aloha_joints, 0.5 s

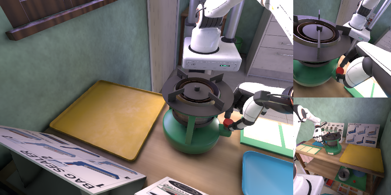R joints -13 54 59 -62 140 138, 612 55 101, -2 -26 -96, -99 -10 5, 13, tips 21 44 176, 22 91 177, 9 64 89, -15 61 80, -31 59 73. Torso joints 515. Base. Camera 1012 -121 527, -73 -19 -65, -19 98 -6
[-0.222, 0.937, 1.024, -1.074, 2.440, 2.412, 0.09, 0.021, 0.044, 0.176, 0.022, 0.091, 0.177, 0.009, 0.064, 0.089, -0.015, 0.061, 0.080, -0.031, 0.059, 0.073, 0.515, 0.000, 0.000, 0.000]

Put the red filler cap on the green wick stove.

[-0.222, 0.940, 1.024, -1.067, 2.432, 2.418, 0.00, 0.022, 0.051, 0.174, 0.022, 0.083, 0.175, 0.009, 0.063, 0.089, -0.015, 0.062, 0.079, -0.030, 0.059, 0.073, 0.515, 0.000, 0.000, 0.000]
